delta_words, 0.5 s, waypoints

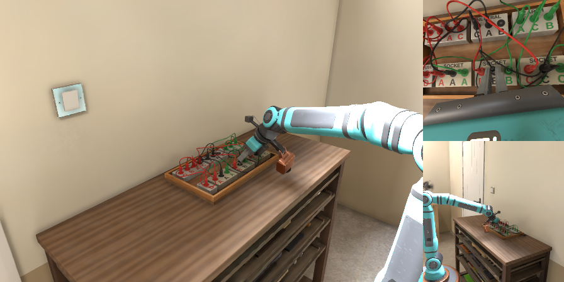R 113 563 1098, -50 80 32, 54 0 84, 10. Base. Camera 632, -1 41 91, 100 1 0

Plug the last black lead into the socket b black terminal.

R down 20 tipaway 0 close 10 B500500500
